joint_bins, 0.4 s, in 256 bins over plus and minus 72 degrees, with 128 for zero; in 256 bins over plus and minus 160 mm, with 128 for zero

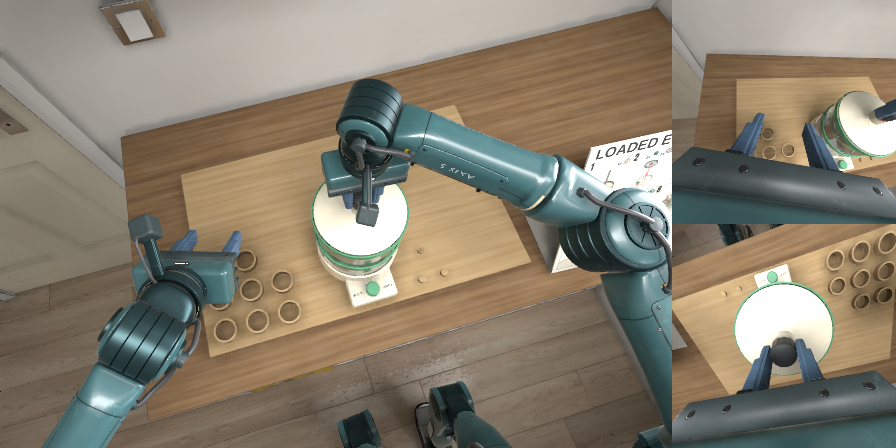R joints 103 -2 -86 51 -82 101 -121, 535 33 1122, 0 0 -100, 6 100 0, 33. L joints 115 70 -98 118 -100 60 35, 517 263 1157, 69 -22 -69, -31 -95 0, 54. Torso joints 422. Base. Camera 293 134 1682, 35 -8 -93, -28 -96 -2

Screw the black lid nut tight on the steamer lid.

131 128 122 128 134 125 211 1 128 128 128 128 128 128 128 124 128 128 128 128
